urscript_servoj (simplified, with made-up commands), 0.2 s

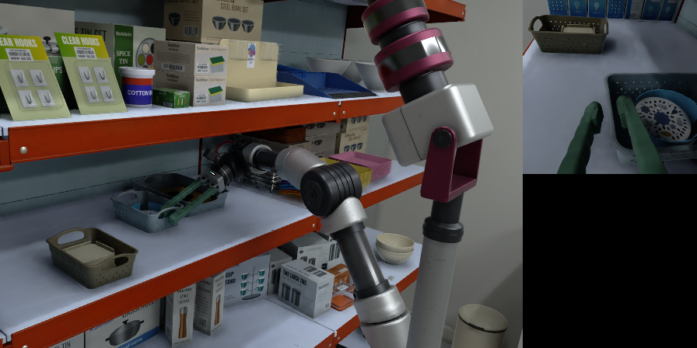R joints -1 27 -19 71 70 94 62, 620 123 1264, 14 87 -48, 97 -1 26, 18. Torso joints 140. Camera -253 906 1691, 59 -77 -26, -78 -62 8
servoj([-0.0235, 0.4698, -0.3400, 1.2416, 1.2165, 1.6345, 1.0874])
rq_move(207)
set_torso([0.140])

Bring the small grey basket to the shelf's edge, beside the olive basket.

servoj([-0.0269, 0.4684, -0.3419, 1.2372, 1.2100, 1.6328, 1.0899])
